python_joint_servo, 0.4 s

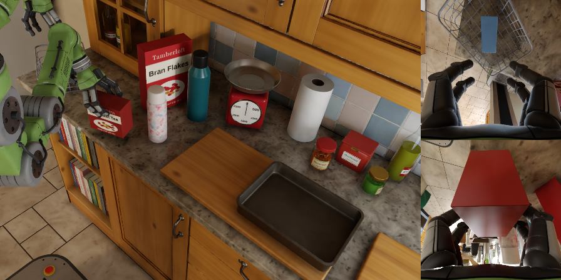R joints -42 11 66 29 83 155 126, 499 26 124, 16 -48 -87, 95 31 0, 62, tips 18 -39 146, 18 40 146, -18 40 146, -18 -39 146. L joints 26 21 84 10 116 153 -159, 537 424 226, 0 0 -100, 37 -93 0, 63, tips 18 40 146, 18 -39 146, -18 -39 146, -18 39 146. Torso joints 776. Camera -56 -811 903, 59 43 -69, 64 -76 7
right.servo_j([-0.736, 0.194, 1.146, 0.510, 1.449, 2.710, 2.206])
right.gripper.move(0.062)
right.move_thumb(0.018, -0.039, 0.146)
right.move_index(0.018, 0.040, 0.146)
right.move_middle(-0.018, 0.040, 0.146)
right.move_ring(-0.018, -0.039, 0.146)
left.servo_j([0.458, 0.374, 1.464, 0.167, 2.018, 2.667, -2.774])
left.gripper.move(0.063)
left.move_thumb(0.018, 0.040, 0.146)
left.move_index(0.018, -0.039, 0.146)
left.move_middle(-0.018, -0.039, 0.146)
left.move_ring(-0.018, 0.039, 0.146)
torso.move(0.776)

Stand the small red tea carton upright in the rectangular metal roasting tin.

right.servo_j([-0.681, -0.009, 1.341, 0.555, 1.428, 2.719, 2.129])
right.gripper.move(0.048)
right.move_thumb(0.018, -0.018, 0.142)
right.move_index(0.018, 0.008, 0.139)
right.move_middle(-0.018, 0.008, 0.139)
right.move_ring(-0.018, -0.008, 0.139)
left.servo_j([0.458, 0.361, 1.464, 0.179, 2.022, 2.662, -2.769])
left.move_index(0.018, -0.040, 0.146)
left.move_middle(-0.018, -0.040, 0.146)
left.move_ring(-0.018, 0.040, 0.146)
torso.move(0.779)
